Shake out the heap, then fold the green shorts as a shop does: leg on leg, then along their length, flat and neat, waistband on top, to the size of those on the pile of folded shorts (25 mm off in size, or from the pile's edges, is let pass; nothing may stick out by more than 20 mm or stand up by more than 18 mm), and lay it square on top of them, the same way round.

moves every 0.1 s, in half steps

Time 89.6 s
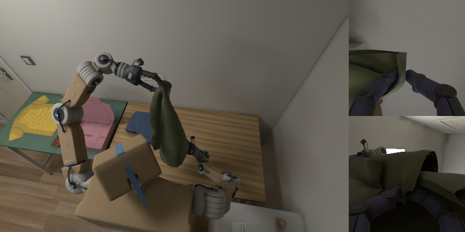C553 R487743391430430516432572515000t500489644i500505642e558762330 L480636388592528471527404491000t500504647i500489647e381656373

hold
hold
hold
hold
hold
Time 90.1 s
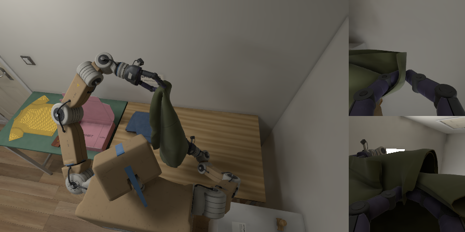C553 R487743391430430516432572515000t500489644i500505642e558762330 L480636388592528471527404491000t500504647i500489647e381656373

hold
hold
hold
hold
hold
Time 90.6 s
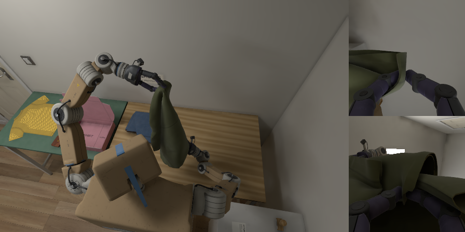C553 R487743391430430516432572515000t500489644i500505642e558762330 L480636388592528471527404491000t500504647i500489647e381656373

hold
R507492510492494498500 L496500489503500499500
R513488524484488497500 L495504482
R515486529482484496500 L496506480503500499500
R517486530481484498500 L495506482503500499500
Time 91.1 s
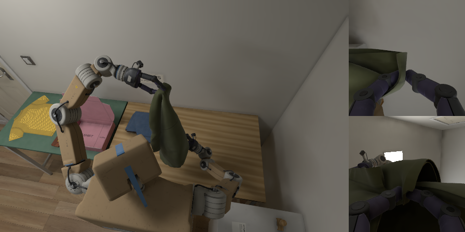C553 R490741396427433516433574501000t500490644i500505642e560760332 L480638385592528472526404490000t500504647i500489647e378657373

R518486528481486498500 L494504484503500499500
R519484526484486497500 L494504484503500499500
R519484526482486496500 L494504484503500499500
R519484526481486498500 L494504484503500499500
R520482523481486498500 L493502486503500499500
